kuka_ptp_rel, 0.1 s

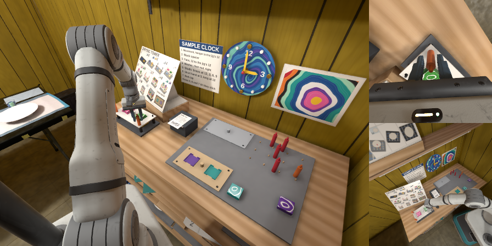R joints -62 45 86 0 50 -2, 353 540 109, 0 0 -100, -90 44 0, 26. Torso joints 557. Camera 114 -206 660, 46 63 -63, 79 -61 -4

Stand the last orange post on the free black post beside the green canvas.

PTP_REL {A1 -0.07, A2 -0.71, A3 0.07, A4 -0.01, A5 0.62, A6 0.08}
GRIP(31.1)
